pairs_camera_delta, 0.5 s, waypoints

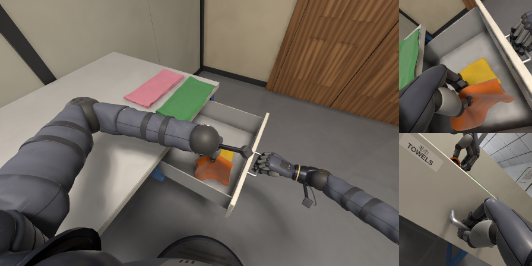R 234 150 673, -56 26 79, -67 -70 -25, 0, tips 17 40 124, 20 50 125, 6 43 123, -12 46 121, -28 59 109. L 51 92 581, -3 72 69, -29 66 -69, 5, tips 17 -41 123, 21 -62 126, 5 -60 125, -13 -55 122, -28 -57 109. Base. Head 12 50. Camera 1279, 0 -64 -77

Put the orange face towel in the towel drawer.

R: position x=-1 y=+1 z=-2 rotation rx=+0.0 ry=+0.1 rz=+0.1 thumb thumb_x=+5 thumb_y=+29 thumb_z=-14 index index_x=-1 index_y=-22 index_z=-12 middle middle_x=-1 middle_y=-3 middle_z=-2 ring ring_x=+1 ring_y=-4 ring_z=-2 little little_x=+1 little_y=+0 little_z=+0 | L: position x=+8 y=-12 z=+30 rotation rx=-1.7 ry=-0.6 rz=+0.4 grip=-5 thumb thumb_x=+2 thumb_y=-26 thumb_z=-13 index index_x=-1 index_y=+19 index_z=-7 middle middle_x=+0 middle_y=+8 middle_z=-3 ring ring_x=+1 ring_y=+0 ring_z=-1 | base forward=+0 left=+0 turn_left=+0.0
